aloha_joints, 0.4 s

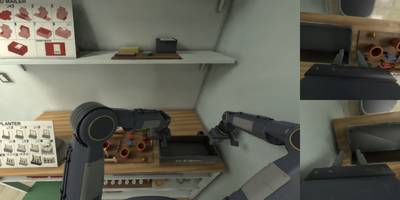R joints 27 17 2 100 -22 54 -14, 412 -417 129, 4 0 -100, 0 100 0, 40. L joints -41 44 -2 93 -19 56 52, 413 -65 129, 3 0 -100, 0 100 0, 40. Torso joints 549. Base. Camera 60 -3 719, 81 -1 -59, -1 -100 0
[-0.717, 0.768, -0.028, 1.620, -0.325, 0.978, 0.901, 0.36, 0.477, 0.304, 0.042, 1.741, -0.389, 0.944, -0.237, 0.36, 0.549, 0.000, 0.000, 0.000]

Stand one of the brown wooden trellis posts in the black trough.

[-0.718, 0.765, -0.027, 1.617, -0.324, 0.988, 0.900, 0.36, 0.474, 0.298, 0.043, 1.736, -0.386, 0.957, -0.239, 0.36, 0.549, 0.000, 0.000, 0.000]
